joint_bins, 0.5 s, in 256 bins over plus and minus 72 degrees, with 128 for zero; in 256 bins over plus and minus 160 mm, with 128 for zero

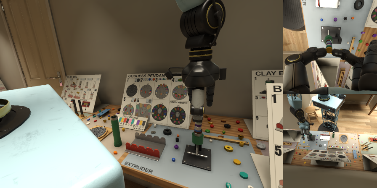R joints -18 26 -15 133 21 20 -40, 531 39 947, 4 1 -100, 91 42 4, 12, tips 0 -21 158, 30 115 165, 0 15 160, -30 110 167. Torso joints 564. Camera 153 -163 1141, 59 77 -26, 78 -62 -8

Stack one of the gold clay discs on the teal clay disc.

128 129 128 128 128 127 128 0 128 128 128 128 128 128 128 128 128 128 128 128 128
